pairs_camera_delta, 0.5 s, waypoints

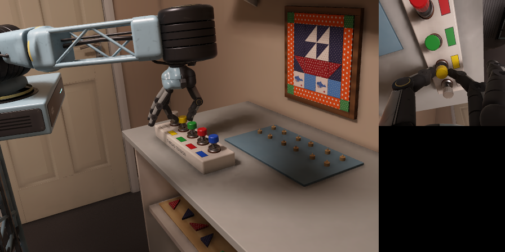R -24 -35 1377, 9 93 35, -99 13 -10, 24, tips 0 -25 176, 30 108 170, 0 22 178, -30 108 169. Base. Camera 541, -8 -93 -35

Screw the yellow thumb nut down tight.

position x=-1 y=+0 z=-1 rotation rx=+3.8 ry=+42.4 rz=+15.7 grip=-15 thumb thumb_x=+0 thumb_y=+10 thumb_z=-3 index index_x=+0 index_y=-13 index_z=+6 middle middle_x=+0 middle_y=-15 middle_z=-5 ring ring_x=+0 ring_y=-10 ring_z=+6 | base forward=+0 left=+0 turn_left=+0.0
